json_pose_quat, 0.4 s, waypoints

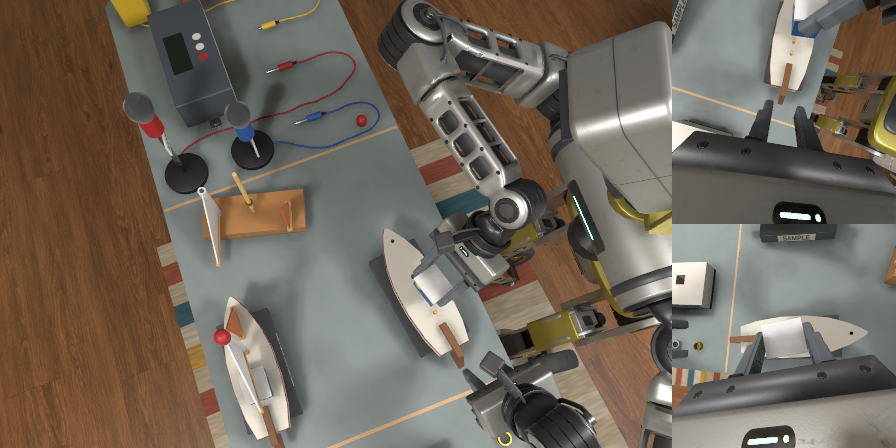R 353 27 152, 54 21 -81, 36 -93 1, 51. L 324 176 157, 12 -49 -87, -97 -23 -1, 30. Base. Camera 513 203 1034, -4 -34 -94, -97 25 -5
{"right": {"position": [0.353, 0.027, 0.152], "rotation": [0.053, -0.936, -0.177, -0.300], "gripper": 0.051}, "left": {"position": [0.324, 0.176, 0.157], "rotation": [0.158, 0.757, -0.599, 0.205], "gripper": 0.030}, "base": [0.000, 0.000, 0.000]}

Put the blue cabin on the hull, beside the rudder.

{"right": {"position": [0.354, 0.049, 0.126], "rotation": [0.037, -0.945, -0.111, -0.304], "gripper": 0.041}, "left": {"rotation": [0.159, 0.757, -0.599, 0.206]}}
